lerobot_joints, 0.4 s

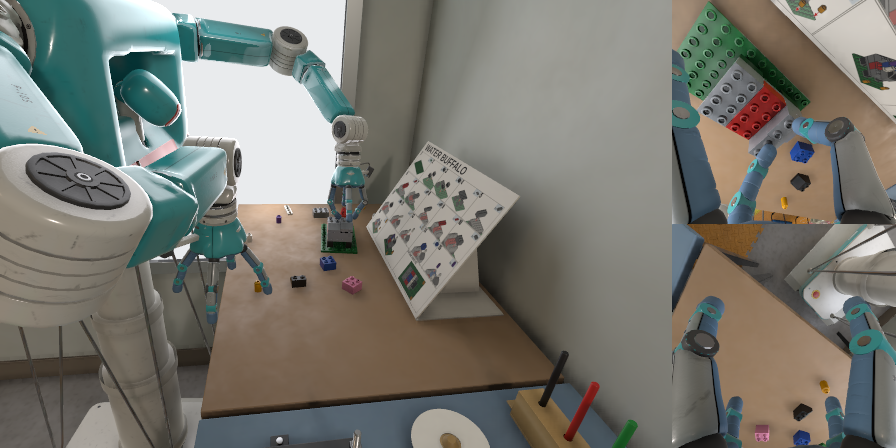R joints 49 54 -74 135 59 -87 -1, 273 -201 111, 0 1 -100, 0 100 1, 126, tips 0 -73 123, 72 0 123, 0 72 123, -72 0 123. L joints 84 39 -108 80 106 -45 -133, 507 162 91, 2 -19 -98, 100 -2 3, 25, tips 0 20 123, 96 0 109, 0 -19 123, -95 0 110. Torso joints 524. Base. Camera 410 -724 478, 7 90 -42, 100 -5 6
{"right_j1.pos": 48.7, "right_j2.pos": 54.3, "right_j3.pos": -73.7, "right_j4.pos": 134.7, "right_j5.pos": 59.1, "right_j6.pos": -86.7, "right_j7.pos": -1.1, "right_grip.pos": 100, "right_thumb_x.pos": 0.0, "right_thumb_y.pos": -72.6, "right_thumb_z.pos": 123.2, "right_index_x.pos": 72.4, "right_index_y.pos": 0.0, "right_index_z.pos": 123.3, "right_middle_x.pos": 0.0, "right_middle_y.pos": 72.4, "right_middle_z.pos": 123.3, "right_ring_x.pos": -72.4, "right_ring_y.pos": 0.0, "right_ring_z.pos": 123.3, "left_j1.pos": 83.8, "left_j2.pos": 39.4, "left_j3.pos": -107.8, "left_j4.pos": 79.6, "left_j5.pos": 106.0, "left_j6.pos": -45.1, "left_j7.pos": -132.6, "left_grip.pos": 20, "left_thumb_x.pos": 0.0, "left_thumb_y.pos": 19.6, "left_thumb_z.pos": 123.1, "left_index_x.pos": 95.6, "left_index_y.pos": 0.0, "left_index_z.pos": 108.9, "left_middle_x.pos": 0.0, "left_middle_y.pos": -19.2, "left_middle_z.pos": 123.4, "left_ring_x.pos": -94.9, "left_ring_y.pos": 0.0, "left_ring_z.pos": 109.8, "t1.pos": 523.9, "forward.pos": 0.0, "left.pos": 0.0, "turn_left.pos": 0.0}

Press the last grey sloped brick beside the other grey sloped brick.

{"right_j1.pos": 48.7, "right_j2.pos": 54.2, "right_j3.pos": -73.7, "right_j4.pos": 134.6, "right_j5.pos": 59.2, "right_j6.pos": -86.7, "right_j7.pos": -1.1, "right_grip.pos": 100, "right_thumb_x.pos": 0.0, "right_thumb_y.pos": -72.5, "right_thumb_z.pos": 123.2, "right_index_x.pos": 72.3, "right_index_y.pos": 0.0, "right_index_z.pos": 123.3, "right_middle_x.pos": 0.0, "right_middle_y.pos": 72.3, "right_middle_z.pos": 123.3, "right_ring_x.pos": -72.3, "right_ring_y.pos": 0.0, "right_ring_z.pos": 123.3, "left_j1.pos": 87.3, "left_j2.pos": 33.9, "left_j3.pos": -110.2, "left_j4.pos": 76.7, "left_j5.pos": 104.4, "left_j6.pos": -51.7, "left_j7.pos": -127.7, "left_grip.pos": 20, "left_thumb_x.pos": 0.0, "left_thumb_y.pos": 19.6, "left_thumb_z.pos": 123.3, "left_index_x.pos": 96.3, "left_index_y.pos": 0.0, "left_index_z.pos": 108.2, "left_middle_x.pos": 0.0, "left_middle_y.pos": -19.2, "left_middle_z.pos": 123.0, "left_ring_x.pos": -95.9, "left_ring_y.pos": 0.0, "left_ring_z.pos": 108.9, "t1.pos": 523.9, "forward.pos": 0.0, "left.pos": 0.0, "turn_left.pos": 0.0}
